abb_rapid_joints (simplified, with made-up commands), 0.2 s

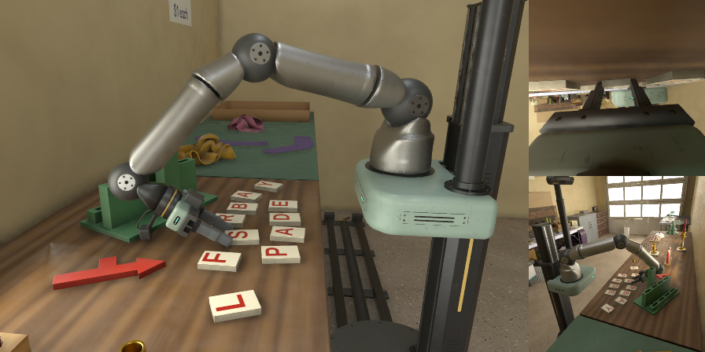R joints -18 69 12 69 4 99 17, 434 236 16, -84 -14 -53, 17 -99 0, 49. Torso joints 456. Base. Camera 275 971 374, 10 -95 -30, -99 -11 0
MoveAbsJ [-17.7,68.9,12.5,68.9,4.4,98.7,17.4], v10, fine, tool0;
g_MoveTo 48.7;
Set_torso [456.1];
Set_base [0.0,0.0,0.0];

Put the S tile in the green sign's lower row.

MoveAbsJ [-17.6,67.4,12.6,69.8,4.7,99.3,17.6], v80, fine, tool0;
g_MoveTo 38.8;
Set_base [0.0,0.1,0.0];
